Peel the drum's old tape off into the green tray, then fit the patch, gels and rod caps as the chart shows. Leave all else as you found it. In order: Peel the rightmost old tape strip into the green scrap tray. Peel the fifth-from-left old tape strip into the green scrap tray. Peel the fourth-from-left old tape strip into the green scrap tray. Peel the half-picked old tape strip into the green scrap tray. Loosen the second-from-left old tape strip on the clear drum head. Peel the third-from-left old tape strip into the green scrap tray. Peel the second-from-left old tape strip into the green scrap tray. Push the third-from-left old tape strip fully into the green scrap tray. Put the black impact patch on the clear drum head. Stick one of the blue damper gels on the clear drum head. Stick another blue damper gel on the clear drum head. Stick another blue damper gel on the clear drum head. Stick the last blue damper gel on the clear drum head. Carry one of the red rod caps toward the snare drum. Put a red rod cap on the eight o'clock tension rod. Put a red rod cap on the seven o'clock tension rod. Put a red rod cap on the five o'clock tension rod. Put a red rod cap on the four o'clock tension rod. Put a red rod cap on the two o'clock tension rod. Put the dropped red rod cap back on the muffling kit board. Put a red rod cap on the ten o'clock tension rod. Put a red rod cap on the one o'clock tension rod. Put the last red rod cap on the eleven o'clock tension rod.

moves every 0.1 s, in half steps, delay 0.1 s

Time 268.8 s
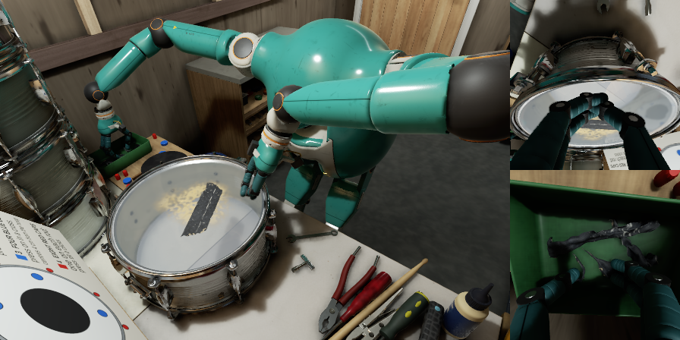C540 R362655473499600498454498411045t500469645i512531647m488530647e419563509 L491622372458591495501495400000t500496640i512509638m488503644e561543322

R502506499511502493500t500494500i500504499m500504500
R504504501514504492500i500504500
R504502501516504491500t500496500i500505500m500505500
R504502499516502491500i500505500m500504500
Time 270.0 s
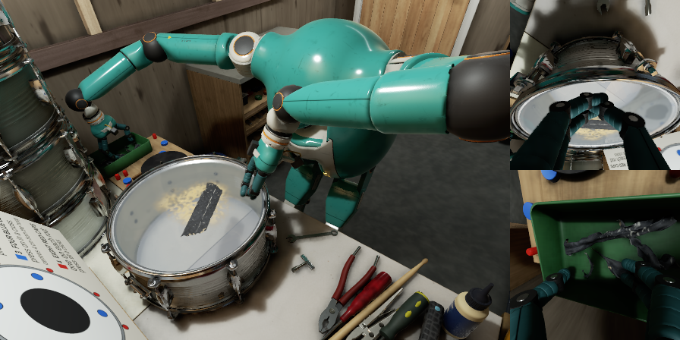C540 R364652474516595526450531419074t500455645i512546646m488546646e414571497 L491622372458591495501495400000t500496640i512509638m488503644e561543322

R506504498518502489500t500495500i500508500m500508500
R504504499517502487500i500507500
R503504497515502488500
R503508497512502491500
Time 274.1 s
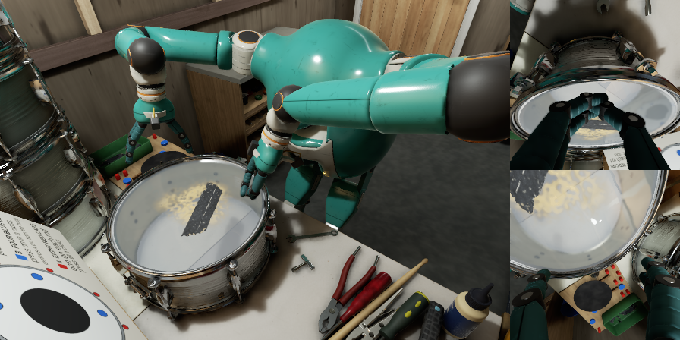C540 R439608393484598494408483464126t500425646i512574647m488574647e412560458 L491622372458591495501495400000t500496640i512509638m488503644e561543322

R576514413
R566512424499500498500e535500407
R549510443e530500434
R531508460
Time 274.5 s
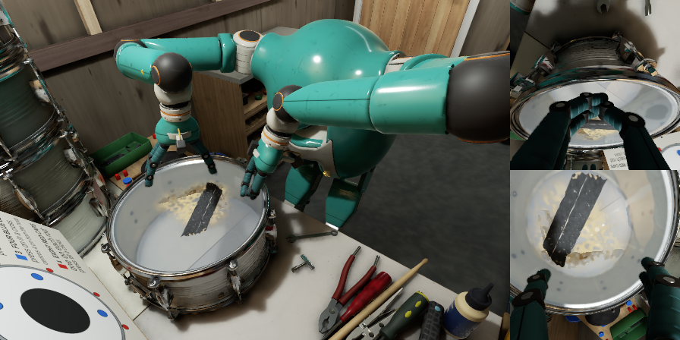C540 R453610377484598494408483464126t500425646i512574647m488574647e418561440 L491622372458591495501495400000t500496640i512509638m488503644e561543322

R513506480
hold
hold
hold
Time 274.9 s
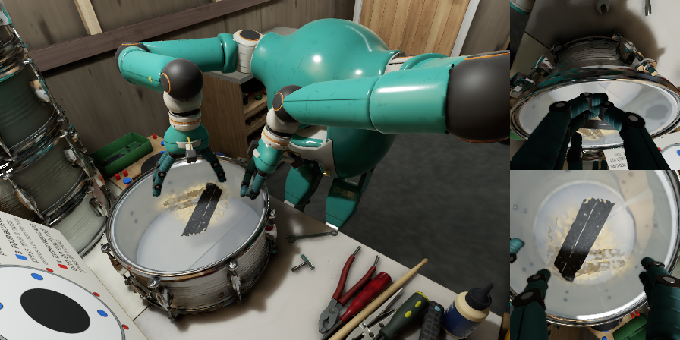C540 R457610372484599494408483464126t500425646i512574647m488574647e421561434 L491622372458591495501495400000t500496640i512509638m488503644e561543322

hold
hold
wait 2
R501516498
R503530495
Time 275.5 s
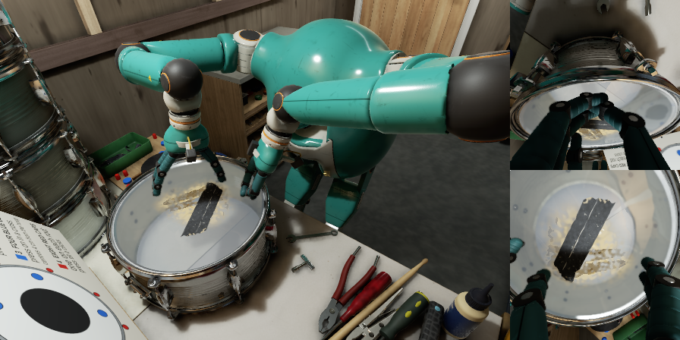C540 R457611372484598493408483464126t500425646i512574647m488574647e420561435 L491622372458591495501495400000t500496640i512509638m488503644e561543322

R503532495
R501528496
R501526498
R499524498
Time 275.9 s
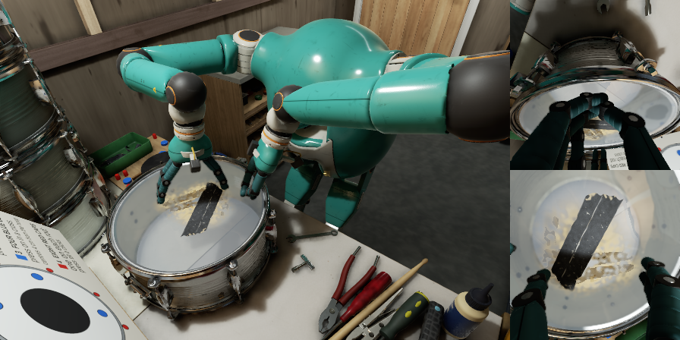C540 R458617372484599494408483464126t500425646i512574647m488574647e420565434 L491622372458591495501495400000t500496640i512509638m488503644e561543322

hold
R499516498
R499514498
hold
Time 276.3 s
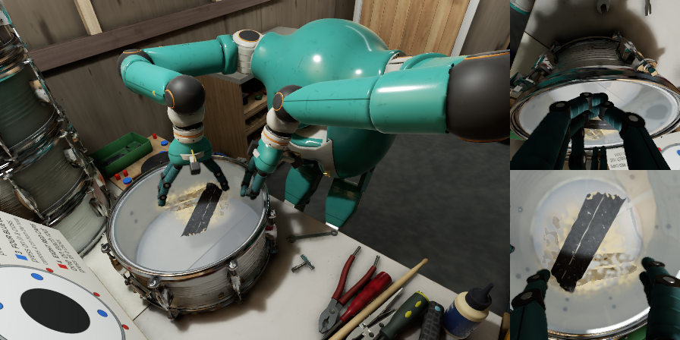C540 R458618372486599494408485464126t500425646i512574647m488574647e420566434 L491622372458591495501495400000t500496640i512509638m488503644e561543322

R499514498t500500499
R499518498
R499522498
R499524498500502506500
Rt500500501
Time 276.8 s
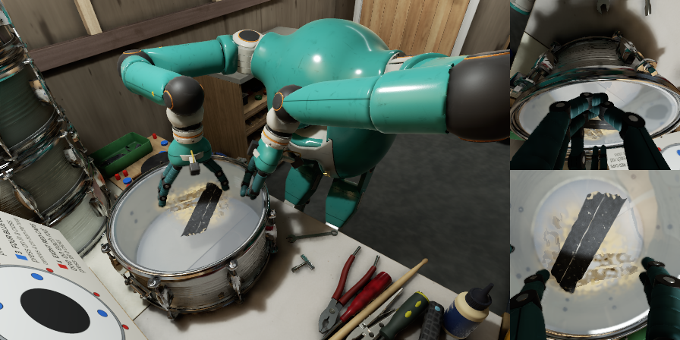C540 R458618372487599494408486464126t500424644i512574647m488574647e420566434 L491622372458591495501495400000t500496640i512509638m488503644e561543322

R499524498
R500524500t500502502
R500524500
R500524500t500504502
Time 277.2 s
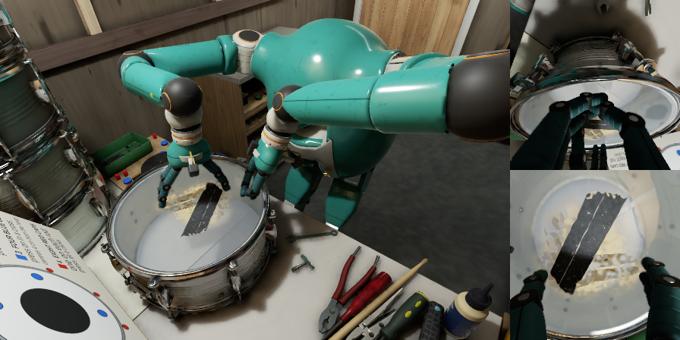C540 R458619371488599495408487464126t500422644i512574647m488574647e420567435 L491622372458591494502495400000t500496640i512509638m488503644e561543322

R493526498t500505502
R486526494
R481524493t500507503
R479522491t500510504
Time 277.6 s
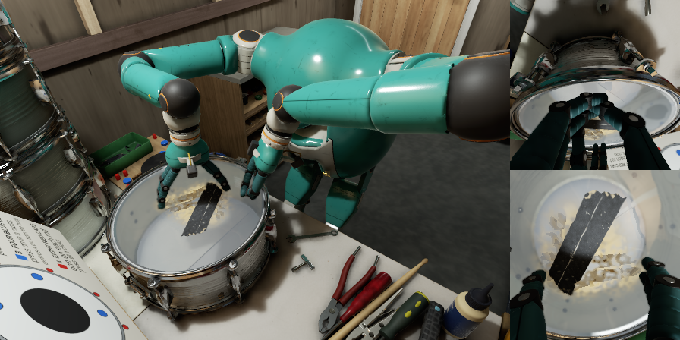C540 R457619371489599495408488464126t500419643i512574647m488574647e420567435 L491622372458591494502495400000t500496640i512509638m488503644e561543322

R476522490t500514506
R475522490t500517508
R470522490t500522510
R468524488t500526511
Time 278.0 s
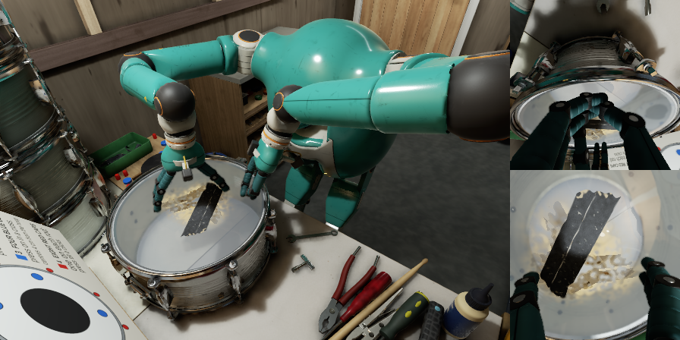C540 R455620370489599495408488463126t500411639i512574647m488574647e419568435 L491622372458591494502494400000t500496640i512509638m488503644e561543322

R468524488t500531513
R466524489t500536515
R461524488t500540516
R457526487t500545516
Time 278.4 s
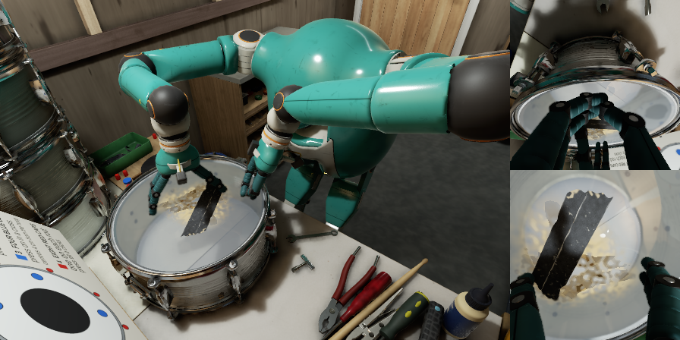C540 R453621369490599495408489463126t500407636i512574647m488574647e419569436 L491622372458590494502494400000t500496640i512509638m488503644e561543322

R455526487t500549516
R455526486t500553517
R457524487t500555517
hold
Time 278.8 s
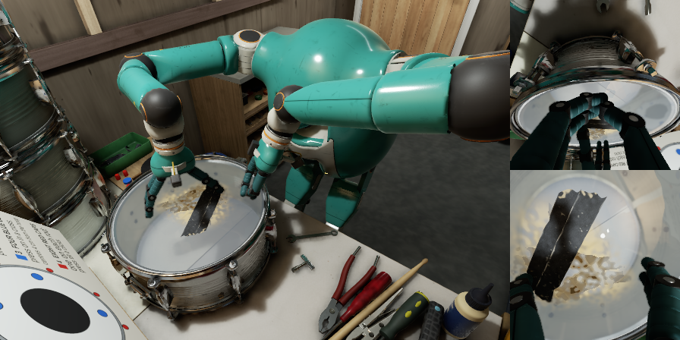C540 R450622368491600496408490462126t500406635i512574647m488574647e419569436 L491622372457590494502494400000t500496640i512509638m488503644e561543322

L503536495
hold
R464524491
Rt500555517
R458526489
R453526486
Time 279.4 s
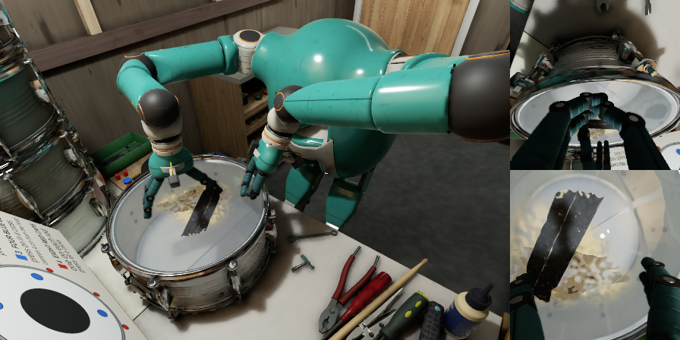C540 R450622367492600496408491462126t500406635i512574647m488574647e419569436 L491622372457590494501494400000t500496640i512509638m488503644e561543322

R448526485t500556517
R448526485
R451526487
R455526487
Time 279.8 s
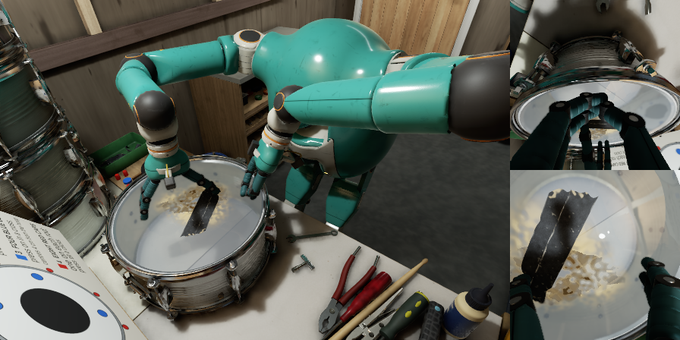C540 R448622367492600496408491462126t500404633i512574647m488574647e419569436 L491622372457590494501494400000t500496640i512509638m488503644e560543322

L503538497
Rt500559519m500501500
hold
R453528488
R451528487
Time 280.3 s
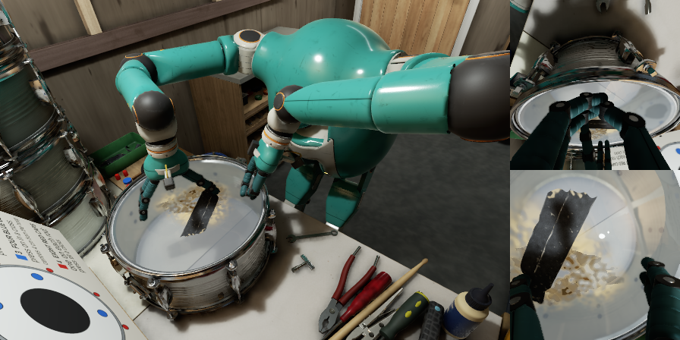C540 R447622366492600496408491462126t500404633i512574647m488574647e419569436 L491622372457590494501494400000t500496640i512509638m488503644e560544322

R451528487
hold
Ri500499500
Rt500560519
hold
R462524492
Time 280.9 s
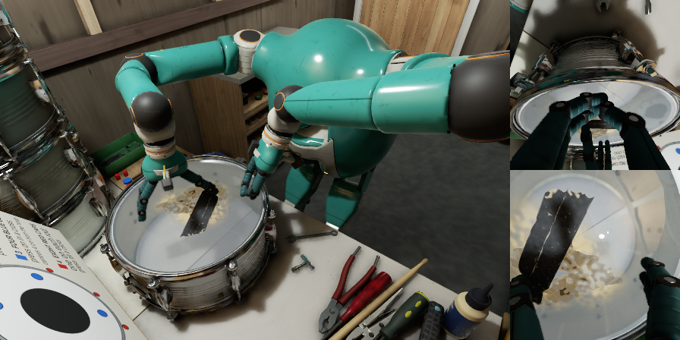C540 R447622366492600496408491462126t500403632i512574647m488574647e419570436 L491622372457590494502494400000t500497640i512509638m488503644e560544322

R467518494
R467510493
R465502493
R465496493
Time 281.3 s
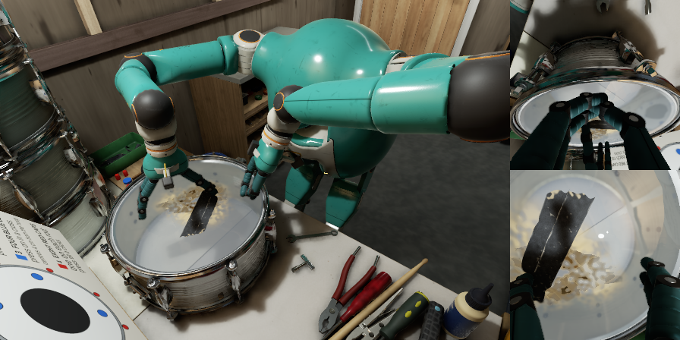C540 R447621366490599496408489463126t500409637i512574647m488574647e419569436 L491622372457590494502494400000t500496640i512509638m488503644e560543322

R465490493 L503536497
R471490493i500501500
R484494496t500529504
R493488496t500508501
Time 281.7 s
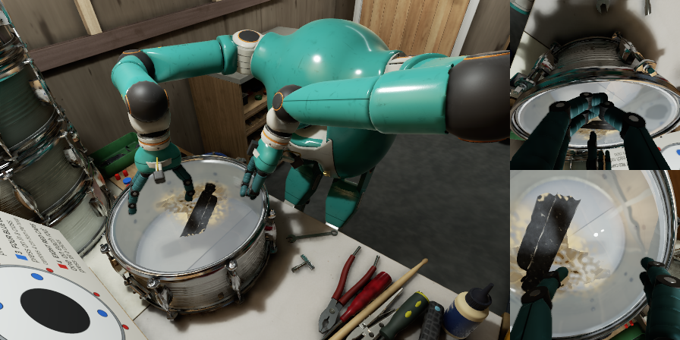C540 R443617366487599495408486464102t500456651i512574647m488574647e419567437 L491622372458591494502495400000t500496640i512509638m488503644e560543322

R497480497t500484499 L503534497
R499478496t500469495
R499482498t500470494
R499490498t500480495
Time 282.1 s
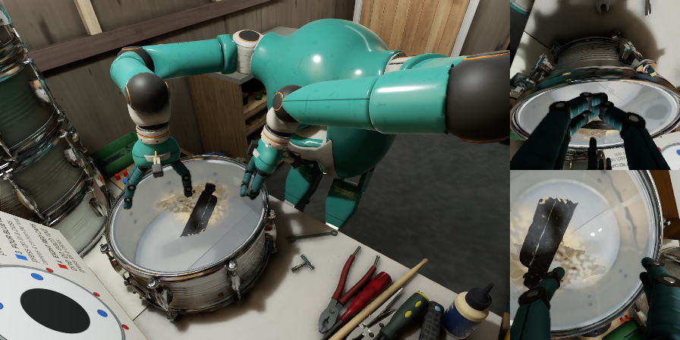C540 R443612366484598494408483465118t500439650i512575647m488574647e419565436 L491622372458591494502495400000t500496640i512509638m488503644e560543322

Rt500491497
hold
R497504497
hold
hold
